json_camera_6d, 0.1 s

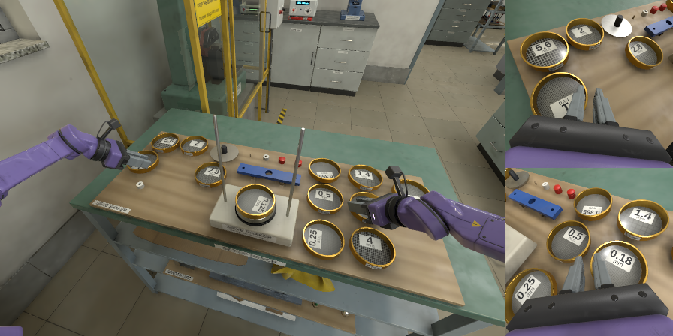R 294 104 645, -28 6 96, 92 -27 28, 20. L -364 -21 774, 58 23 78, 58 56 -59, 20. Base. Camera 1434, 0 -72 -69
{"right": {"position": [0.294, 0.104, 0.645], "rotation": [-0.279, -0.960, -0.021, 0.919, -0.274, 0.284], "gripper": 0.020}, "left": {"position": [-0.364, -0.021, 0.774], "rotation": [0.574, -0.795, -0.195, 0.579, 0.562, -0.591], "gripper": 0.020}, "base": [0.000, 0.000, 0.000]}

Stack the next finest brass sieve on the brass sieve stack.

{"right": {"position": [0.294, 0.110, 0.649], "rotation": [-0.279, -0.960, -0.020, 0.919, -0.273, 0.284], "gripper": 0.020}, "left": {"position": [-0.364, -0.021, 0.774], "rotation": [0.574, -0.795, -0.194, 0.579, 0.562, -0.591], "gripper": 0.020}, "base": [0.000, 0.000, 0.000]}
